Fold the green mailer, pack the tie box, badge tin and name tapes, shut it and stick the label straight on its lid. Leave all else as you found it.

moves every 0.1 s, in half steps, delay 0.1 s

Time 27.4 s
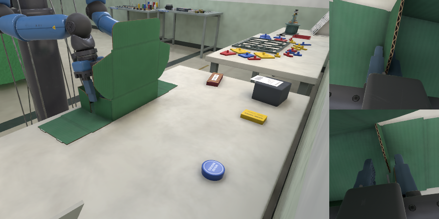C527 R443579428519597487442500419033e357526464 L479597480529593478441500419007e416525556

R436482438527498508500
R428510427530498507500
R429528425528498506500
R433546430522498504500
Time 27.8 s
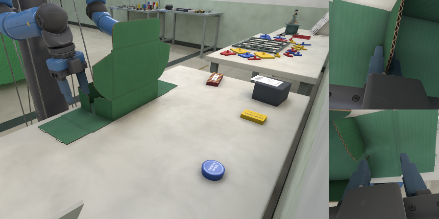C527 R428576415514599507442514420057e359526462 L479597480529593478441500419007e416526556

R445558437514498502500
R462562454507500503500
R478552470
R493526486
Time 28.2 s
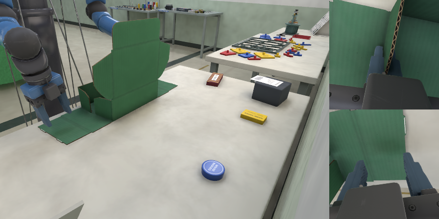C527 R418589403512598517442521421059e362525457 L479597480529593478441500419007e416525556

R500506496
hold
hold
R501518498 L503512499496500500500
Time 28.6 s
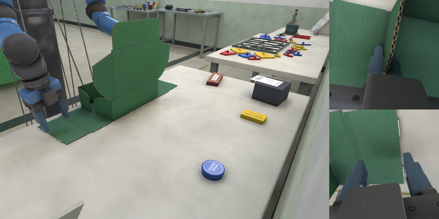C527 R417590402512598517442520421059e362525456 L479597480529593478441500419007e416525556

R503534499 L503512499492500503500
R505530503 L503512499492500503500
R507516508498500499500
R508508510
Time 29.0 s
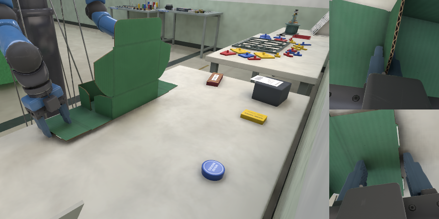C527 R417596403512598517442520421059e363525455 L479597480527593476442496419007e416525557

R510500511
R509486509 L503512499502500496500
R510472511499500502500 L503512499505500494500
R514462517
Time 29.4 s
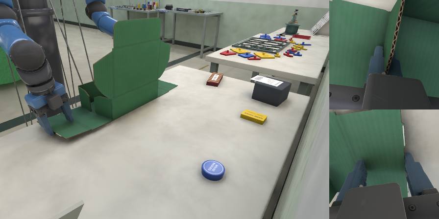C527 R419594404512598515442519421061e362525457 L479597480529593478442499419007e416525556

R518456524499500502491 L503512499499500497500
R523458531497500503500
R526464534493500506473
R528482535489500510500
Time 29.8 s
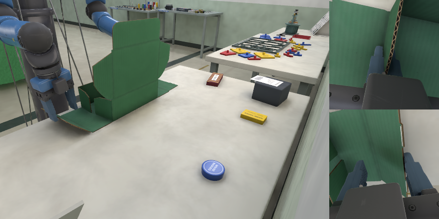C527 R422585409509599511441515420053e361525459 L479597480529593478442500419007e416525556

R527500532485500513467
R518512519483500512500
R508518506484500510479
hold
